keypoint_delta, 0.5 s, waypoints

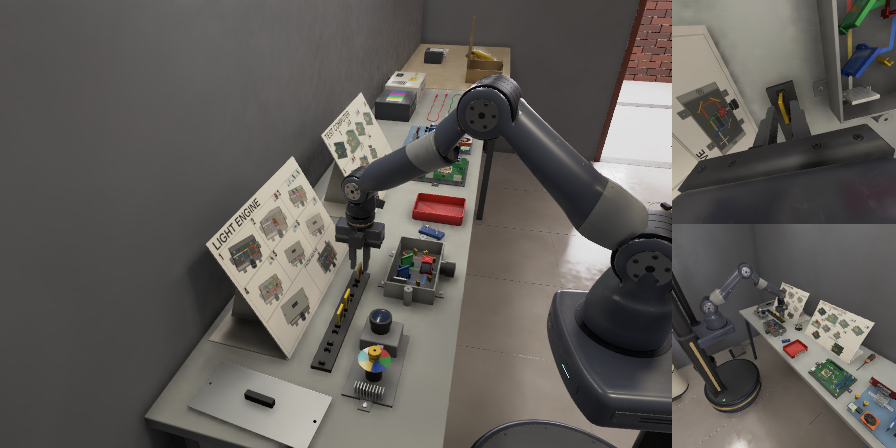R 45 720 958, 0 100 0, 95 0 -30, 20. Base. Camera 771, -1 53 85, 100 2 0

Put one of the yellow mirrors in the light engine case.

R499507500520500494482500506 B500500500
